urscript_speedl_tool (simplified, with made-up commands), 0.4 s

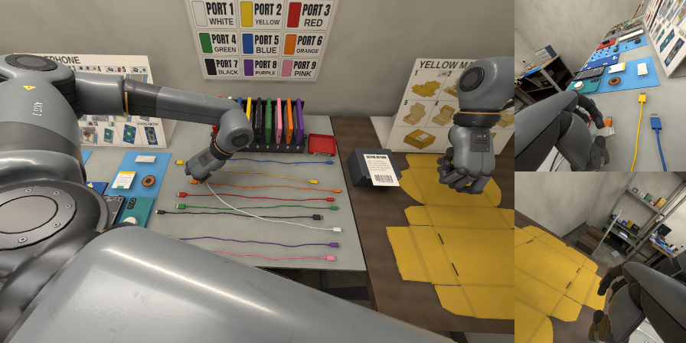R 464 405 236, 9 100 0, -11 1 -99, 13, tips 17 26 108, 26 67 109, 6 44 75, -13 40 67. L -174 525 327, -14 98 16, 85 3 52, 3, tips 17 -31 108, 25 -57 110, 6 -45 63, -14 -43 56. Base. Head 18 58. Camera 570, 0 84 54, 100 0 0

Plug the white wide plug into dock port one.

right: speedl(in_tool([0.000, 0.000, 0.000, 0.00, 0.00, 0.00]), a=5)
right: rq_move(220)
right: set_thumb([0.000, 0.000, 0.000])
right: set_index([0.000, 0.000, 0.000])
right: set_middle([0.000, 0.000, 0.000])
right: set_ring([0.000, 0.000, 0.000])
left: speedl(in_tool([0.037, 0.082, 0.060, -0.13, 0.02, 0.61]), a=5)
left: rq_move(255)
left: set_thumb([0.000, 0.000, 0.000])
left: set_index([0.000, 0.000, 0.000])
left: set_middle([0.000, 0.000, 0.000])
left: set_ring([0.000, 0.000, 0.000])
set_base([0.000, 0.000, 0.000])
set_head([0.00, 0.00])
